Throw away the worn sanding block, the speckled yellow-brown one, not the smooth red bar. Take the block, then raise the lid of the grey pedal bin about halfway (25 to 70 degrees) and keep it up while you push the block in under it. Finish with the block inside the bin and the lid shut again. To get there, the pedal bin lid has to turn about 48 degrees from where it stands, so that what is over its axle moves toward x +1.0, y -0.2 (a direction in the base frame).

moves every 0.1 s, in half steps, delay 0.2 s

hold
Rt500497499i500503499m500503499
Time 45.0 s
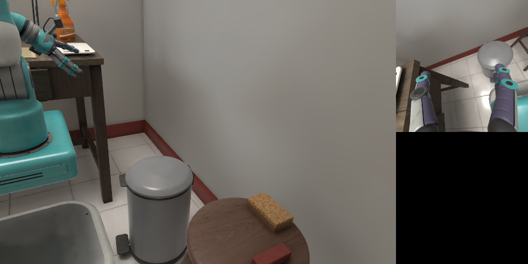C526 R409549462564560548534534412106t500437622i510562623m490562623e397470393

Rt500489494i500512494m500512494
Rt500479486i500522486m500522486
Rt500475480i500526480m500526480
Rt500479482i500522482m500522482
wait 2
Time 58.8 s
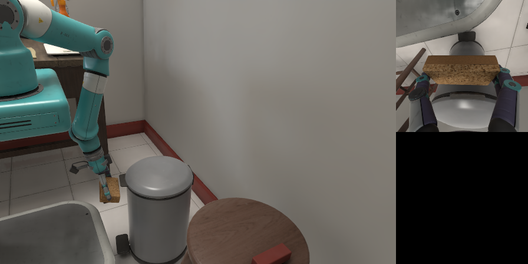C526 R433651441525597502467506594105t500438622i510558623m490557623e426534458

R510452503
R510432504501500497500
R515416505502498495500
R523406508503498490500
R534404510505500485500
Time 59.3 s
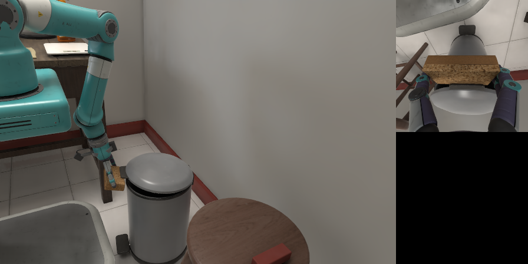C526 R437637443526597502468507594105t500438622i510558623m490557623e430522459

R547410516506500478500
R559422517507498475500
R568444520506498478500
R576466523507500480500
R577490525504500483500
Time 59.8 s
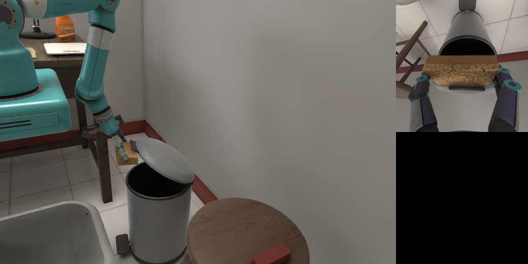C526 R448615446540591507467507594105t500438622i510558623m490557623e433501457

R572508523502498488500
R562524520501500497500
R552532516500500504500
R540530514499500507500
R530526510497500508500t500532506i500472503m500475503
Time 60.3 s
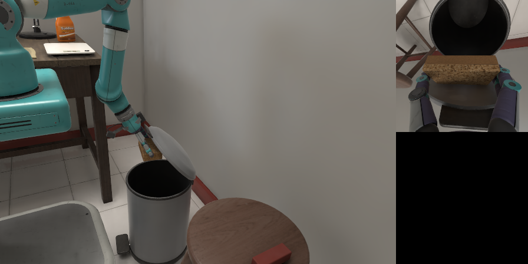C526 R466615452548587510468507594105t500438622i510558623m490557623e442500451

R517514506499500507500t500511503i500491502m500492502
Rt500499500i500501500m500501500
Rt500498499i500502500m500502500
Rt500497499i500503500m500503500
Rt500497498i500503500m500504500
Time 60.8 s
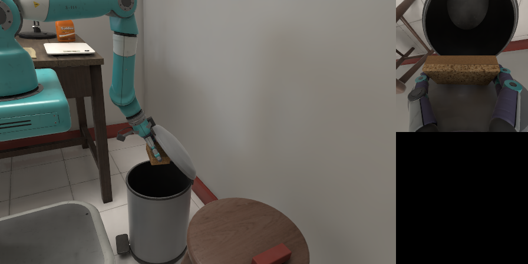C526 R472620454544590509467507594106t500435621i510559622m490558623e446503448

Rt500494497i500509497m500509497
Rt500497498i500507497
hold
Ri500502499
hold
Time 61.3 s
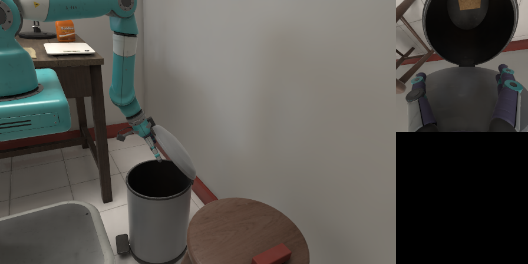C526 R471620454544590509467507594106t500430619i510568620m490567621e446503448

hold
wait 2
R489500483
R476500462498500501500
R462502442
R447510433499500503500
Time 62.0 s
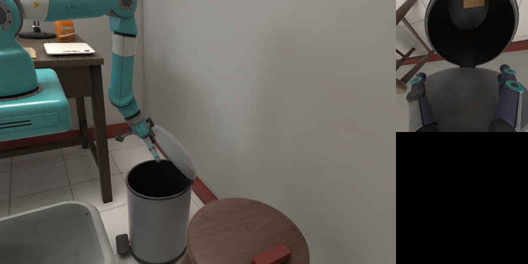C526 R470620452543590508468507594106t500430619i510569620m490568620e446503448

R435528435500500504500
R433546445
R441566459499500503500
R449578469497500503500
R460586475
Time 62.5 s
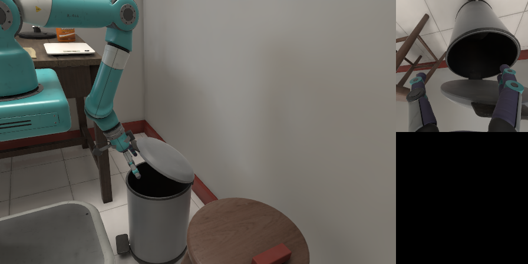C526 R455627436542591508467507594106t500430619i510569620m490568620e447511448

R468584480500500504500
R478570487
R484556491
R491544495
R495534498
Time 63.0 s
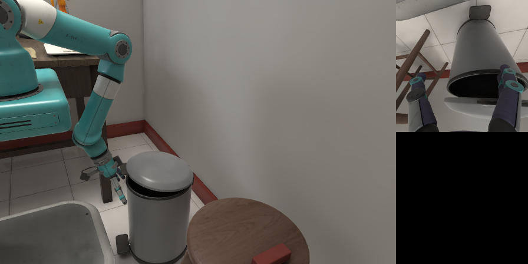C526 R447647431539592507467507594106t500430619i510569620m490569620e442534449

R498522501
R500512500m500500499
R500508500
R500508500
R500508500m500501499
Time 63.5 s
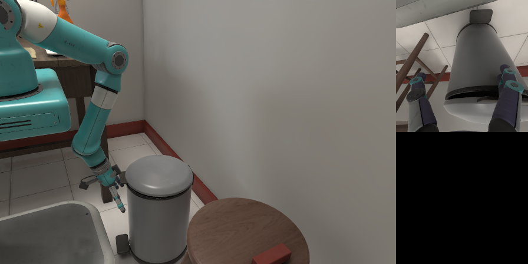C526 R446654430539592507467507594106t500430619i510569620m490568620e439541447

R500506500
R495504498m500502500
R485502495m500502500
R463496489499502503500
R446484483497502508500m500499500
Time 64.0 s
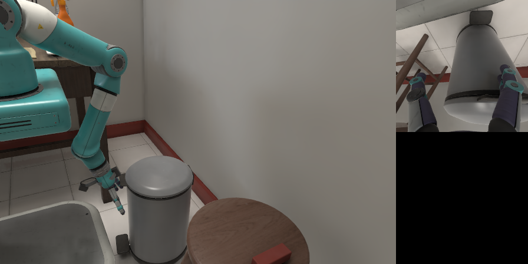C526 R445656430539592507467507594106t500430619i510569620m490569619e439543447

R452454483494502517500
R470430488493502525500m500499500
R484434493492502523500
R492452497494500517500
R497474499
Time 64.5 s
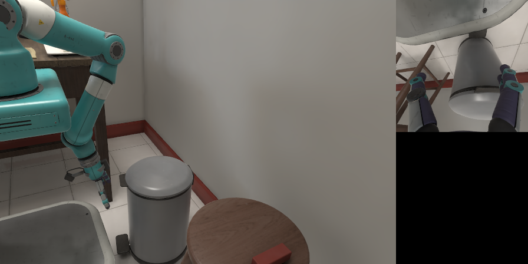C526 R435645427527596502468507594106t500430619i510569620m490569619e436536452

hold
hold
hold
R500500500
hold
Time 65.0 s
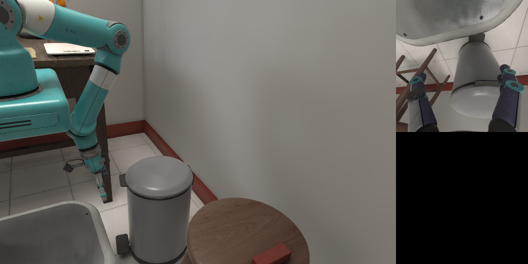C526 R434641426522598500467507594106t500430619i510569620m490569619e440528452

hold
hold
hold
hold
hold
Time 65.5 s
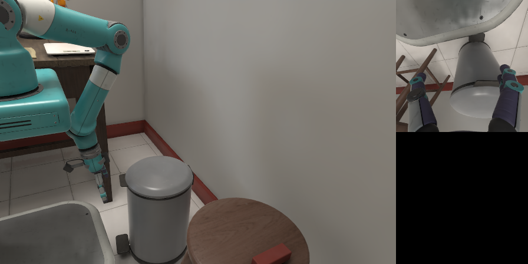C526 R434641426522598500467507594106t500430619i510569620m490569619e440528452

done
